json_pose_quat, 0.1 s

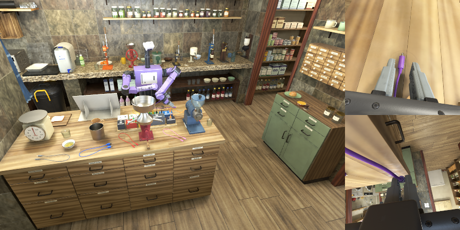R 318 201 68, 8 76 -64, -100 10 0, 11. L 483 213 37, 2 74 -68, 100 -3 0, 28. Base. Camera 2385 -264 1128, -82 21 -53, 23 97 1
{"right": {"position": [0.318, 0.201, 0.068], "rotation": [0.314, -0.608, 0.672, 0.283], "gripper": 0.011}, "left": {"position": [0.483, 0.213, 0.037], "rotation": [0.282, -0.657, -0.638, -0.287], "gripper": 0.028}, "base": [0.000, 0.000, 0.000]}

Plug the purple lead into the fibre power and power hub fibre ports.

{"right": {"position": [0.317, 0.201, 0.068], "gripper": 0.000}, "left": {"position": [0.483, 0.225, 0.026], "rotation": [0.287, -0.654, -0.633, -0.297]}}
